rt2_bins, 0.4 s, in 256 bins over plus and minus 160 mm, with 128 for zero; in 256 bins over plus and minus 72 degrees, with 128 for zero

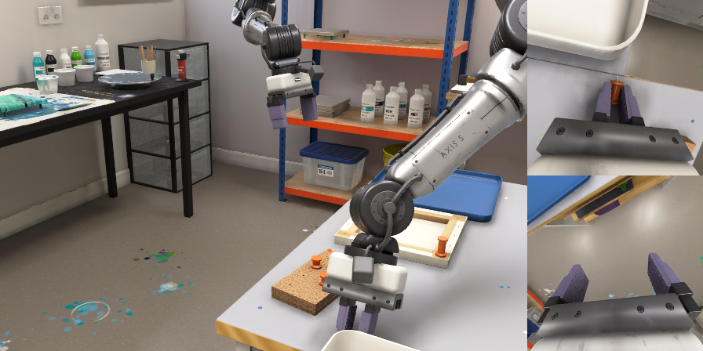R 201 -56 159, -10 24 -97, 92 38 0, 94. L 407 528 20, 36 28 -89, 62 -78 0, 15. Base. Camera 757 1032 462, -38 -86 -34, -92 40 0

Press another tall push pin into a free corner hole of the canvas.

0 128 128 128 128 128 128 0 122 120 144 127 129 129 254 128 128 128
